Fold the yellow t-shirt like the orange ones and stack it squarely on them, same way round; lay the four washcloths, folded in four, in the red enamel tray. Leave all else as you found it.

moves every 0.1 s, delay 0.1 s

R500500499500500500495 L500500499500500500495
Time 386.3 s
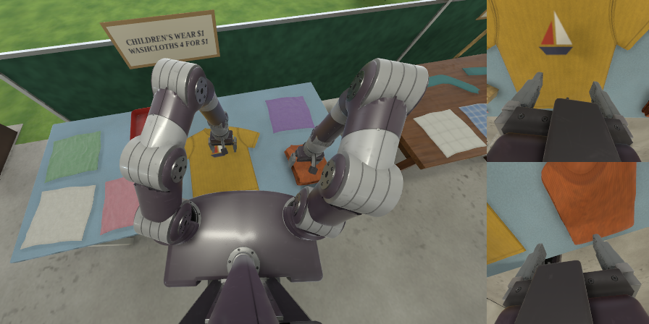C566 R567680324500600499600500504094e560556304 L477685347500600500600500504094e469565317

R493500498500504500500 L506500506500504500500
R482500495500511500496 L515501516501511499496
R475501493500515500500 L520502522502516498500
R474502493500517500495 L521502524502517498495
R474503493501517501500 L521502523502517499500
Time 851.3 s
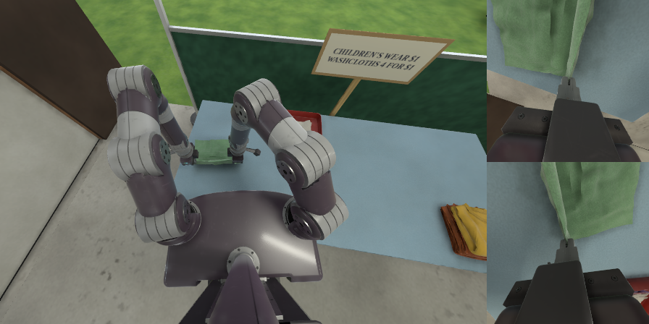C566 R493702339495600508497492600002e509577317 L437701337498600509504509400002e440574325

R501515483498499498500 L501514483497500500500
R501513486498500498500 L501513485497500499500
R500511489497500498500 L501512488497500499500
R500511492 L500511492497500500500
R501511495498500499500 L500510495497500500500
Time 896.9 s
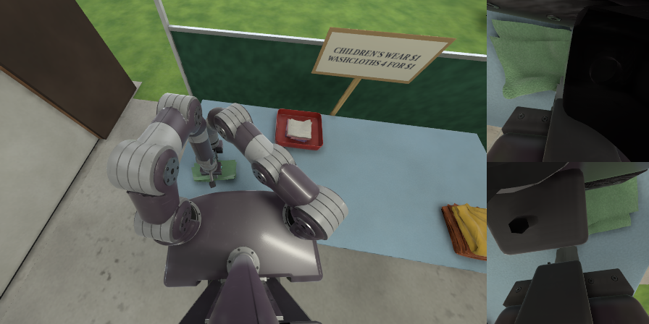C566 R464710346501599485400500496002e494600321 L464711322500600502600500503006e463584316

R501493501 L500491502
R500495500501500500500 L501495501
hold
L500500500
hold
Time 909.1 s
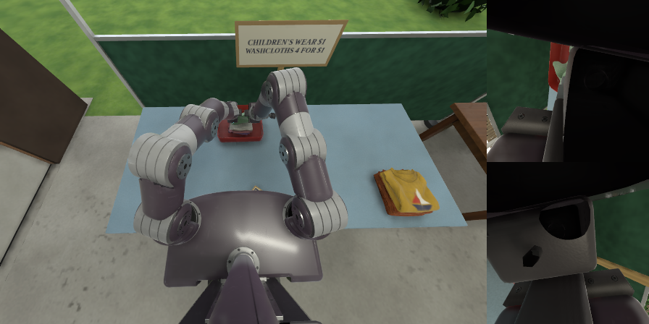C566 R510688403485578561497438579002e528582335 L487688404502580560503560420003e471597318

R501514485495500500500 L500514485495500500500
R501513486495500500500 L500514486495500500500
R501513487495500500500 L501514487496500500500
R500513488496500500500 L501513488496500500500
R500512489497500500500 L500512488497500500500
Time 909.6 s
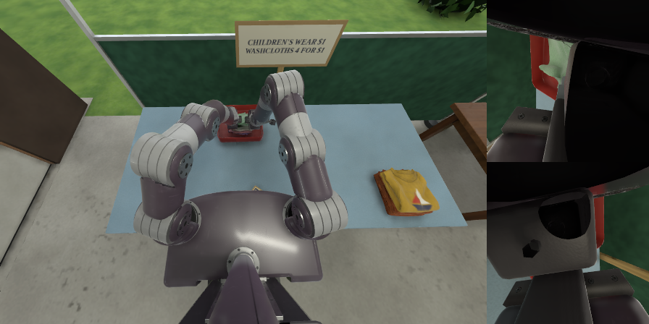C566 R510695396485583553497446584002e527585335 L488695397502585553503553415003e472597319

R500511490497500500500 L500511490497500500500
R500510491497500500500 L500509492497500500500
R500506495 L500506494
hold
L500500499
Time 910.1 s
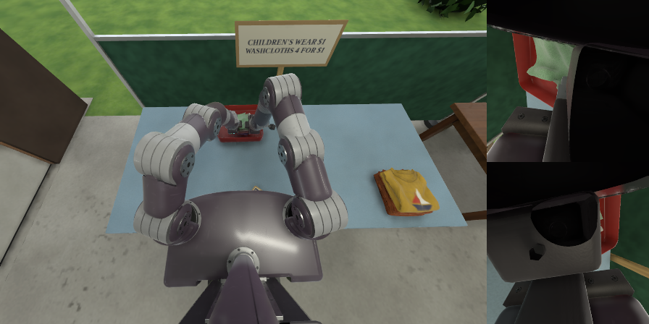C566 R510701392485586549497450586002e527588336 L488700392502587549503549413003e473598320

hold
R500498500 L500498500
R500487503503500500500 L500487503503500500500
R500474507505500500500 L500474508505500500500
R499469511507500500500 L500468511507500500500
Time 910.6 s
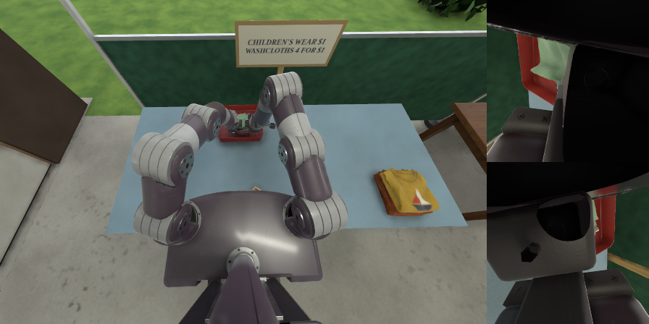C566 R510697393485584551497448585002e527586335 L488697393502586551503551414003e473597319

R499469514507500500500 L499469513507500500500
R500471517508500500500 L499471517508500500500
R500471519508500500500 L499471519508500501500
R500473520509500500500 L500473520509500501500
R500474522509501500500 L500474523509500500500
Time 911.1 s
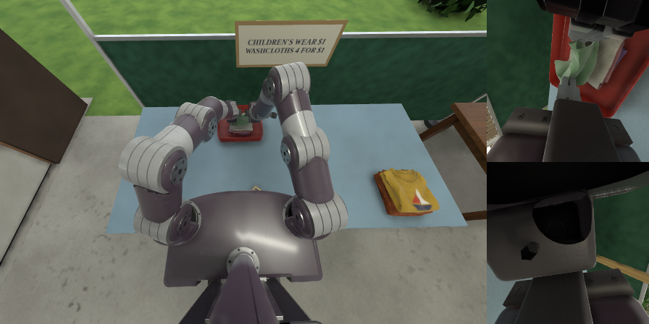C566 R510681402484577562497436577002e528577332 L487681402502578562503562422003e471592315

R499477524509501500500 L499476525509500500500
R499478527509500500500 L499477527509500500500
R500481528509500500500 L500481528510500501500
R500484529509500501500 L500484529510500501500
R499487530509500501500 L499487530509500500500
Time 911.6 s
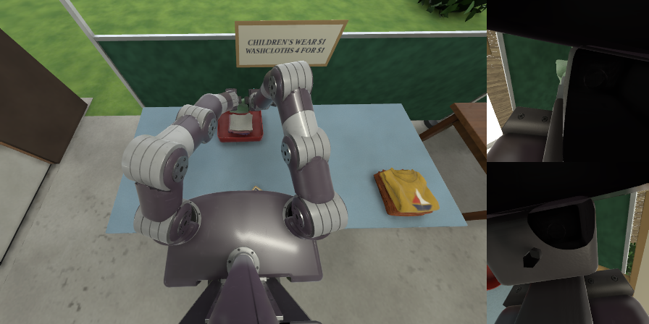C566 R510670416485566574497425566002e529576332 L487670417501567574502574433003e470595316

R499490529509500500500 L499490529509500500500
R499494518506500500500 L499494518
hold
R500499499
hold
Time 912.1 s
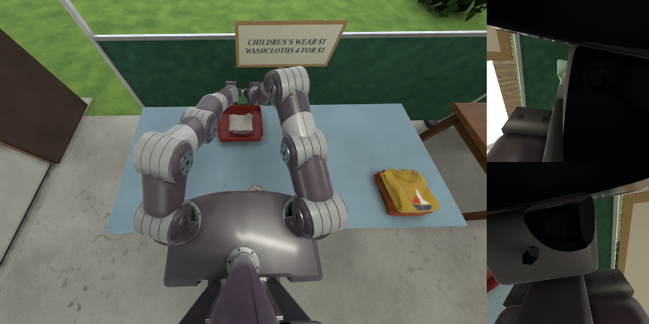C566 R510667426484558580498419559002e530581335 L487666427501560580502580440003e470601320

hold
hold
R500500499501500500500 L500500500501500500500
hold
hold
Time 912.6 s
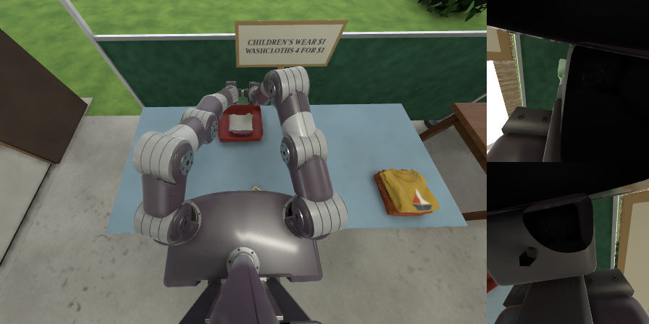C566 R510667426484558580498419558002e530582335 L487666427501560580502580440003e470602320

hold
hold
hold
R500499499
hold
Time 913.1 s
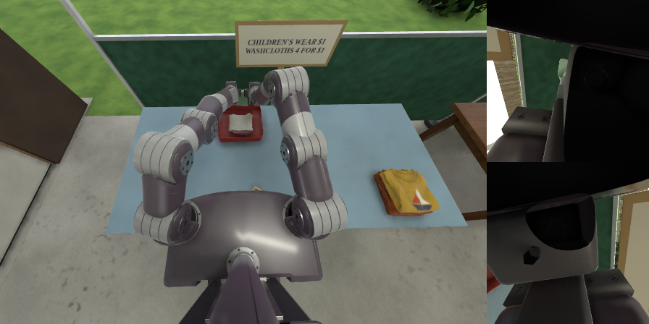C566 R510667426484558580498419558002e530582335 L487666427501560580502580440003e470602320

hold
hold
hold
hold
hold
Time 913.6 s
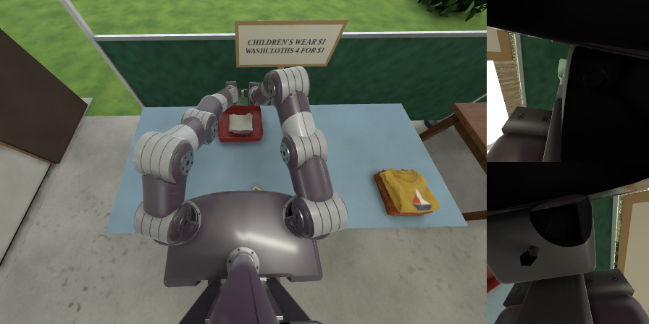C566 R510667426484558580498419558002e530582335 L487666427501560580502580440003e470602320

hold
hold
hold
R500506495 L500506495
R500513491501500500500 L500512491501500500500
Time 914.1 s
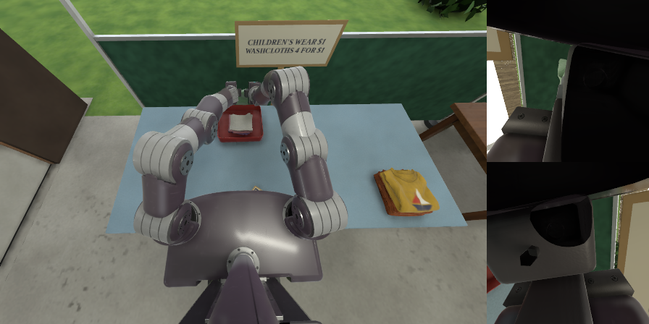C566 R510667426484558580498419558002e530582335 L487666427501560580502580440003e470602320

R499515489 L500514489502500500500e499512491
R499513488502500500500 L500513488e499508492
R499512486e497503500 L500512486e498507490
R499510485 L499511485e498506490
R500509484 L499509485e498504490
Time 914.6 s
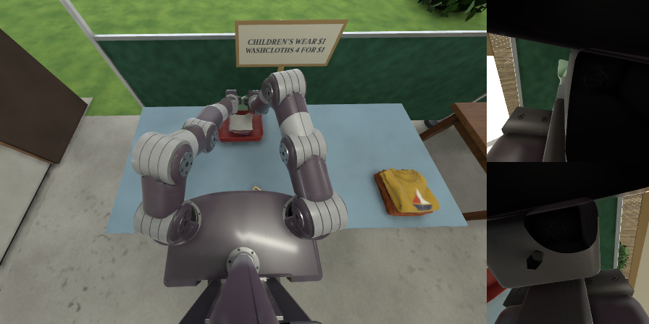C566 R509674420484556581498418557002e528584335 L487673420501558581502581442003e469607315

R500510484 L499509484e498504489
R500508484499500500500 L500508483e499502488
R500509483498500500500e499500500 L501508483499500500500e499498491
R500509483498500500500 L501509483498500500500e500497492
R500509483498500500500e498500499 L500510483497500500500e500496494
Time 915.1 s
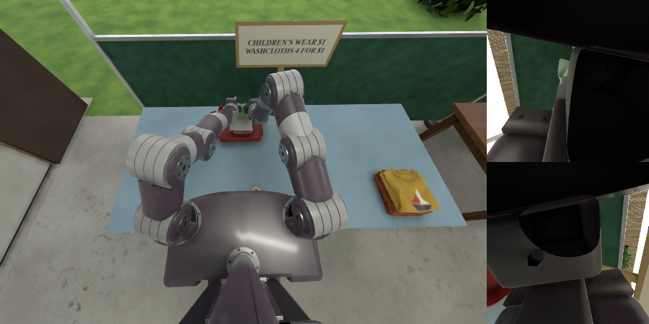C566 R509679412484558580498419558002e527584335 L487678412501559580503580441003e469608309

R501509484497500500500e499500499 L500509484497501500500e500494495
R501510483496500500500 L500511484497501500500e500495496
R500511484496500500500e499499499 L501511484497500500500e501495498
R500511486497500500500 L501511486497500500500e502496498
R500508491 L500507491498500500500
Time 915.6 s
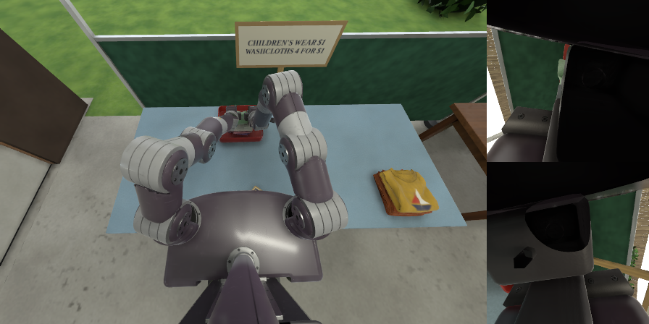C566 R510685403484563576498423563002e526584335 L487684404502564577502577436003e469606307

R500502496
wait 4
L500499499
hold
L500499499
hold
hold
hold
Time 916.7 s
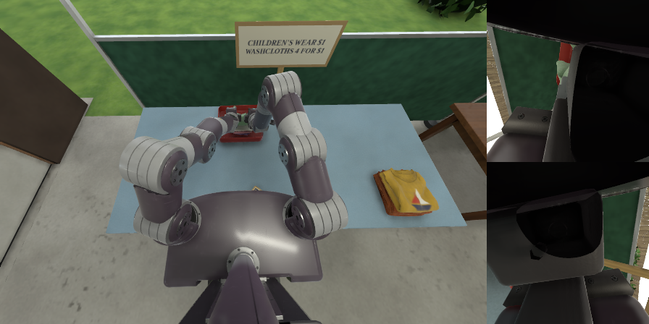C566 R510686402484563576498423564002e526585335 L487685403502565576502576435003e469605307

R500489502501500500500 L500489502501500500500
R500478505502500500500 L500478505502500500500
R501474508503500500500e502489495 L501474509503500500500e501483503
R501477511504500500500e505490496 L501477511504500500500e501488505
R501480517504500500500 L500480516505500501500
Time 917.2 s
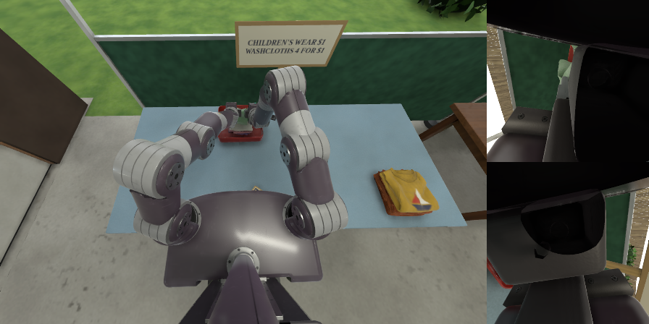C566 R510678405484561578497421561002e527580333 L487677406502563578503578437003e469600307

R500481521505500500500 L500482520505500501500
R500488522505500500500 L501488522504500500500
R501493523505500500500 L501493524504500500500
R502498526504500500500 L501498526504500500500
R502503527503500501500 L502502526504500500500
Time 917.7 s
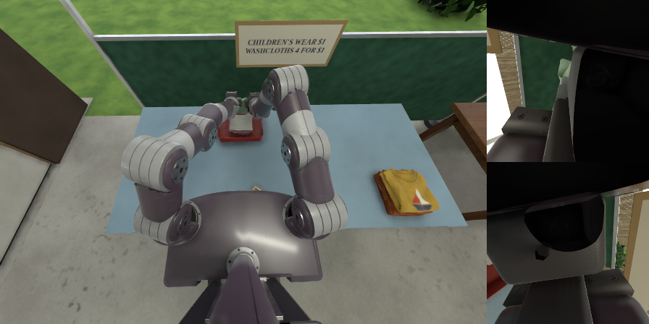C566 R510671417484555582497417555002e528580333 L487670417501557582502582443003e470600313

R501507520502500501500 L502507520503500500500
R501511512502500500500 L502511513
R501517506 L501518506
R501523503 L501523503
R500517501 L500517501501500500500e501514503
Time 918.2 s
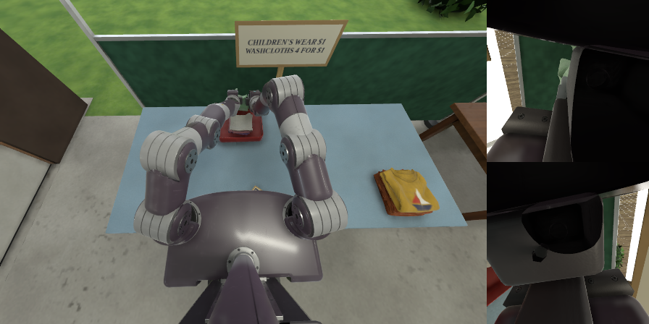C566 R511677425484552584498415553002e529589337 L488677426501555584502584445003e471609320

R500506499 L500506499e500504501
Le500500500
hold
hold
hold
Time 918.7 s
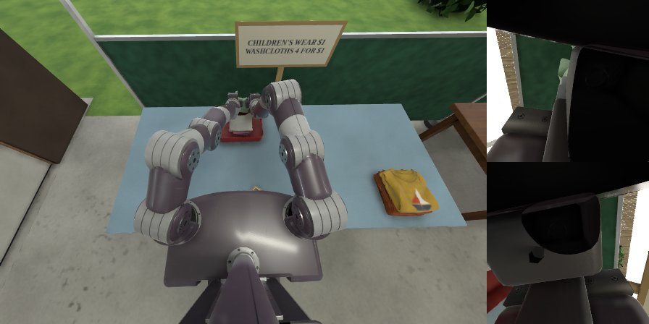C566 R511681426484552584498415553002e529594338 L488680426501554584502584446003e471613320

hold
hold
hold
hold
hold
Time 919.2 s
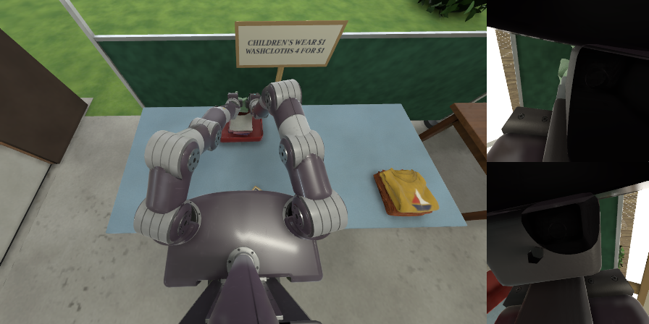C566 R511681426484552584498415553002e529594338 L488680426501554584502584446003e471613320

hold
hold
hold
hold
hold
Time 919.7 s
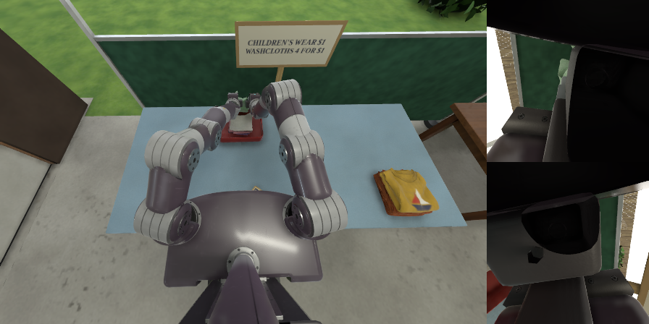C566 R511681426484552584498415553002e529594338 L488680426501554584502584446003e471613320

hold
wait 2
R500507495 L500506495e500504499
R500513490 L500512491e500505497
R500513487 L501513487e500505494
R500510485500500500500e499503500 L501511485e500500494
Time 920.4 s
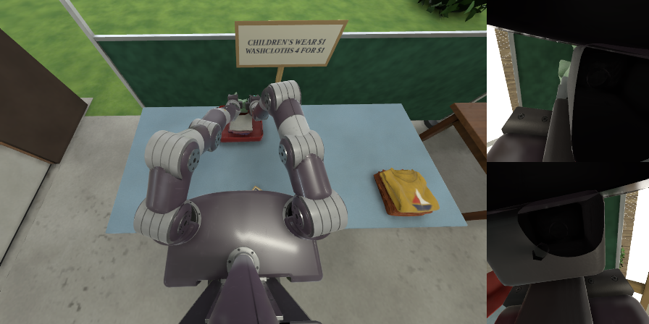C566 R511683424484552584498415553002e529595338 L488682424501554584502584446003e471613320

R501509483499500500500e498500499 L501508483499501500500e500497493
R501508482e499500499 L500507482e500495493
R500507482498500500500e498500499 L500507481498500500500e500494493
R499507481497500500500 L500508481497500500500
R499507481496500500500 L500507482497500500500
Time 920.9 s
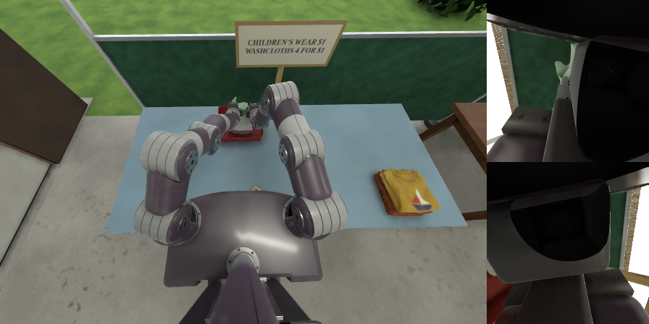C566 R511688415484554583498416554002e528595338 L488687416502556583502583444003e471612316

R500507482496500500500 L500507482497500500500
R500508482496500500500 L500508482496500500500
R500508481495500500500 L499509482494500500500
R500509481494500500500 L499509482494500500500
R500509483494500500500 L500508483494500500500
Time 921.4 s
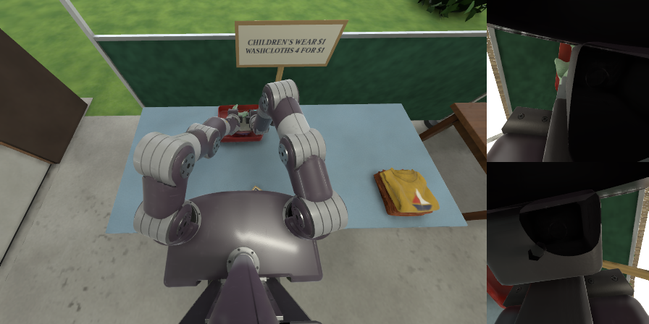C566 R511692406484560578498420561002e527592337 L488691406502562578502578438003e471609312

R500506489496500500500 L500505488496500500500
hold
R499499499
hold
L500500499
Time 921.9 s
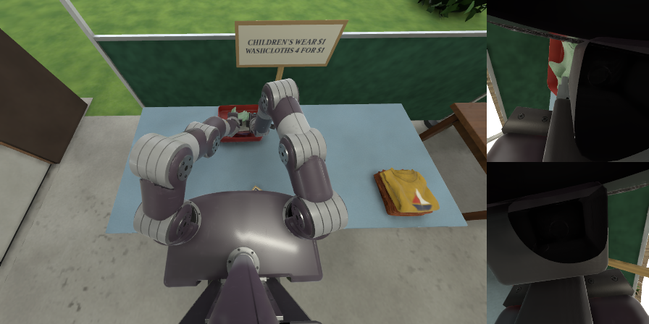C566 R511694401484565575498424565002e526591336 L488693402502566575502575434003e471607312

hold
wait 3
R500503493496500500500 L500504493496500500500
R499507487491500500500 L500508488491500500500
R499509486489500499500 L500509486489500500500
R500508487489500499500 L499509487489500500500
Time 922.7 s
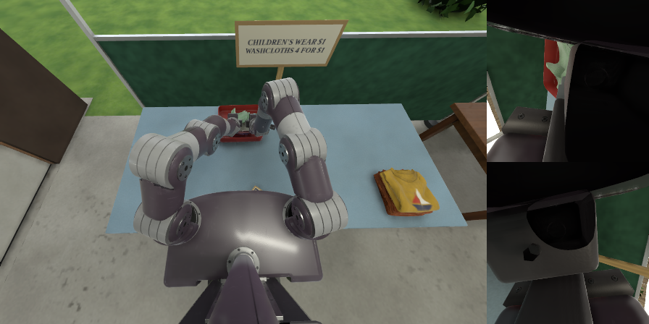C566 R511696399484569571498428570002e526590336 L488695399502571571503571429003e472604313

R500508488489500500500 L500508489489500500500
R501507489489500500500 L500507490489500500500
R501506491489500500500 L500506490489500500500
R500505492490500500500 L500506491490500500500
R500503495494500500500 L500504494494500500500
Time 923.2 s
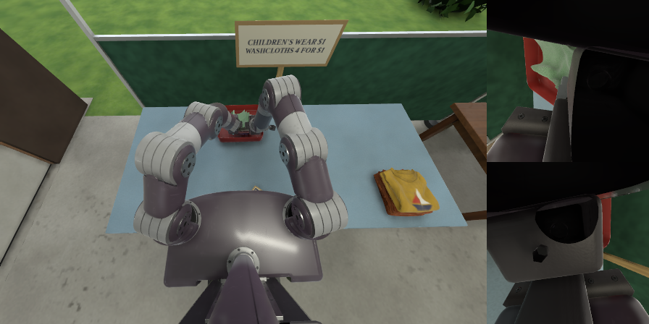C566 R511700393485582556497443582002e527588336 L488699394502583555503555417003e474596322

hold
hold
hold
hold
hold
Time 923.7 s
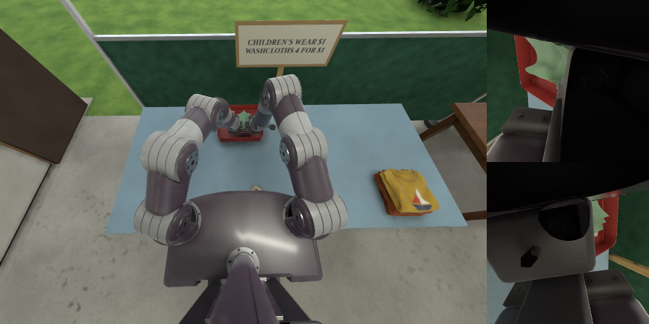C566 R511700392485585551497448585002e527588336 L488700393502586551503551414003e475594325

hold
hold
R500499503500500500510 L500499503500500500510
R500499506500500500518 L499499506500500500518
R499498506 L499498506
R499497504500500500510 L500497504500500500509
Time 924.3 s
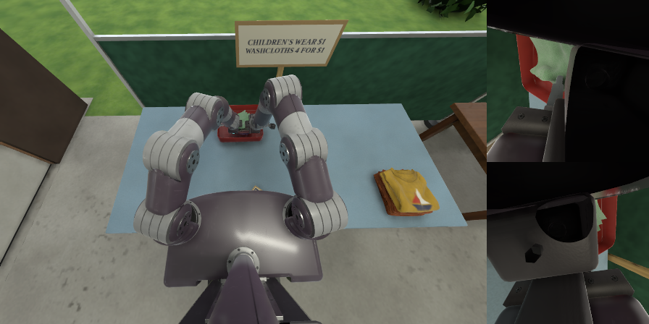C566 R511700394485585551497448585020e527588336 L488700394502586551503551414021e475594326

R500495501 L500495501
R501494500500500500504 L500495499500500500505
R501490496 L500490496
R502485492500500500504 L500485492500500500503
R503481488 L499481488
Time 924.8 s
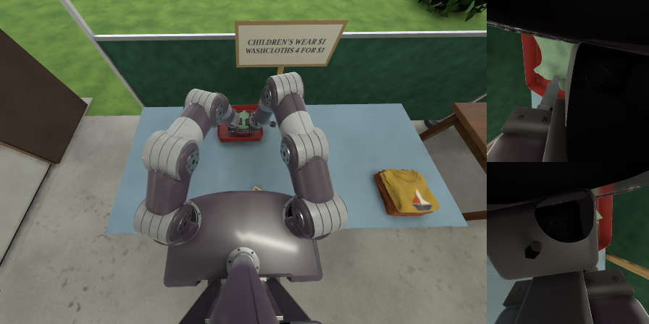C566 R511697393485585551497448585038e528586335 L488696394502586551503551414038e475591326

R504480485 L498479486499500500500
R504483485496501499500 L496483485495500500500
R504487487491501497500 L493487486492500500500
R503490490490501497503 L490491488491500499503
R503492491492501498500 L488494489492500499500
